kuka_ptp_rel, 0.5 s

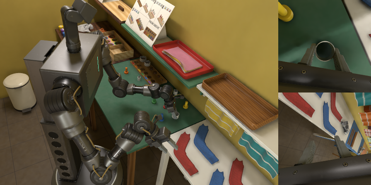R joints 24 17 -21 131 14 -108 -74, 549 -251 270, 69 -6 -72, 72 -6 69, 50. L joints 19 2 -6 87 -12 -80 16, 612 215 26, 42 -2 -91, -5 -100 0, 45. Torso joints 765. Base. Camera 435 -893 1155, -6 75 -66, 99 12 5

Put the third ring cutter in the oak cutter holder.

R: PTP_REL {A1 0.08, A2 0.01, A3 -0.10, A4 -0.01, A5 -0.10, A6 -0.05, A7 0.17}
L: PTP_REL {A1 -1.16, A2 -1.59, A3 8.19, A4 12.51, A5 -0.78, A6 -12.04, A7 -2.31}
L: GRIP(41.6)
